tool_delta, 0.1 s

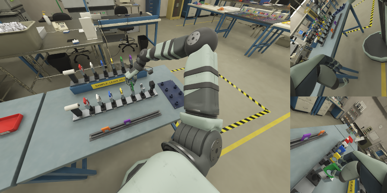R -88 441 465, -4 100 -3, -93 -5 -37, 4, tips 13 30 104, 20 47 105, 5 46 105, -8 36 47. L -458 443 -284, -2 99 -12, -20 -12 -97, 30, tips 13 -18 104, 17 -60 105, 3 -60 105, -11 -61 103. Base. Head -41 50. Camera 602, 0 77 64, 100 0 0

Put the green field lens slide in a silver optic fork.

R500500500500500500496t501507498i499496498m500496498r500500500 L500500500500500500499t499500500i500500500m500500500r500500500 B500500500
